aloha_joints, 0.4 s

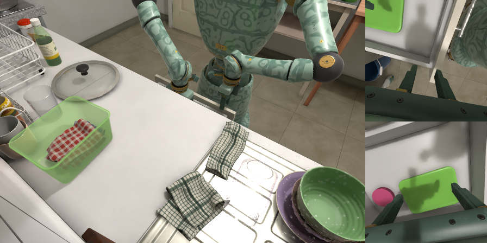R joints 98 0 -129 77 -104 59 -115, 494 -2 124, 0 1 -100, 3 100 1, 105. L joints 73 42 -102 124 74 -93 29, 361 150 142, 6 -1 -100, -100 -2 -6, 39. Torso joints 195. Base. Camera 1052 389 810, -55 -37 -75, -58 82 2
[1.266, 0.730, -1.778, 2.165, 1.291, -1.616, 0.506, 0.35, 1.716, -0.005, -2.246, 1.337, -1.808, 1.029, -2.014, 0.96, 0.195, 0.000, 0.000, 0.000]

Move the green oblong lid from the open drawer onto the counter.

[1.355, 0.851, -1.708, 2.049, 1.476, -1.530, 0.233, 0.35, 1.501, -0.069, -2.222, 1.019, -1.818, 1.010, -2.256, 0.96, 0.195, 0.000, 0.000, 0.001]
